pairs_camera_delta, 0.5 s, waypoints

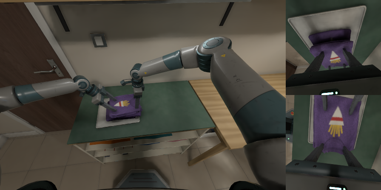R -49 49 760, -9 68 73, -17 -73 66, 83. L -197 69 739, 50 51 70, -17 -74 65, 80. Base. Head 0 48. Camera 666, 0 -67 -74

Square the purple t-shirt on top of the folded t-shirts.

R: position x=+23 y=+0 z=+6 rotation rx=+0.0 ry=+0.1 rz=-0.1 | L: position x=-1 y=+3 z=+2 rotation rx=-0.2 ry=-0.2 rz=+0.2 grip=+1 | base forward=+0 left=+0 turn_left=+0.0 | head pan=+0.1 tilt=+0.0
